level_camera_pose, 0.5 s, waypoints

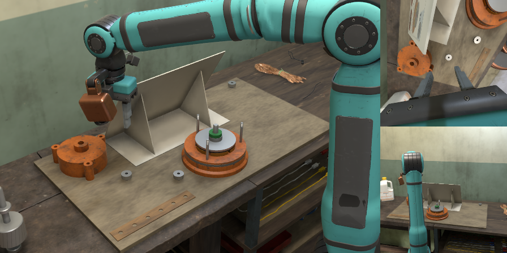R -184 656 1048, 1 100 -1, 94 -1 -33, 52. Camera 841, 0 54 84, 100 0 0
R454664512501600499594499467052

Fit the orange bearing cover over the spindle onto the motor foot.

R428676524499600499594500467052
